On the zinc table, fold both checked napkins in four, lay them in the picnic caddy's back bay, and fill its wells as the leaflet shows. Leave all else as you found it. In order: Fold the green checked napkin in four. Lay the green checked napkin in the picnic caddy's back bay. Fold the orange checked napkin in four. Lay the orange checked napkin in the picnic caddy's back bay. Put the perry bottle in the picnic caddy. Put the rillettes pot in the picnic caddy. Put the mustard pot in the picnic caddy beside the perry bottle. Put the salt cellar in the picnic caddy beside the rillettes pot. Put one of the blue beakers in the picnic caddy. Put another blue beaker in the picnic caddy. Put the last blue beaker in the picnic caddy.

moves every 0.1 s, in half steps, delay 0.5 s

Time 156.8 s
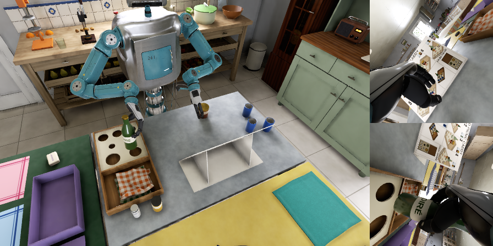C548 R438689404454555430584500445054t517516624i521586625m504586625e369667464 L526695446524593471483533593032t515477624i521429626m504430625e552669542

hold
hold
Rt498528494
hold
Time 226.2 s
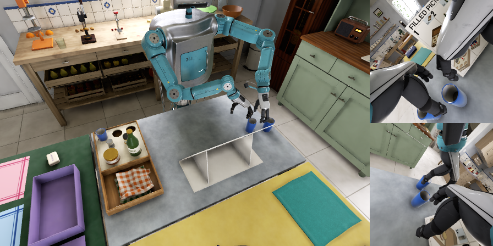C548 R591701455500600500595500470076t515502625i521592626m504592625e499675467 L618701453500600500479500598076t515499624i521408625m504407625e629631544

hold
L504502501
hold
hold
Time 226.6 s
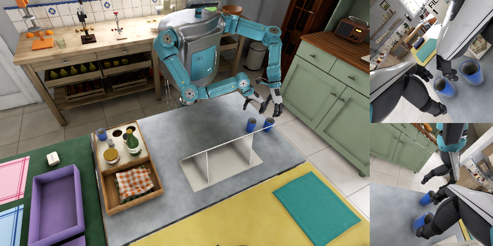C548 R607701462499600500597500476076t515502625i521592626m504592625e514674468 L634701462500600500472500596076t515499624i521408625m504407625e639631554

hold
hold
R507506481t500504500i500496500m500496500 L506504483t500496500i500503500m500504500
R511512463t500506500m500498500 L510512467t500493501i499504501m500502500
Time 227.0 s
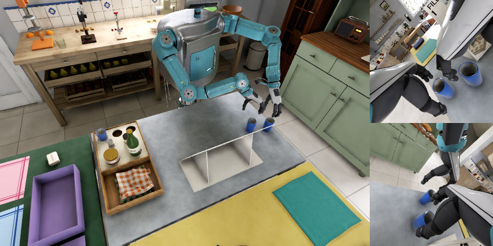C548 R606701462500600500597500476076t515502625i521592626m504592625e513675467 L633701461500600500472500596076t515499624i521408625m504407625e638631554

R513528452t500501500i500499500m500498500 L512528458t500498500i500502500
R512544456t500504500i500497500m500498500 L512542460t500497500i500502500m500501500
R506550473t501512500i500492500m500494500 L506550475t501489500i500507500m500504500
R502550490t500502500i500498500m500499500 L502552492t500499500i500501500m500501500
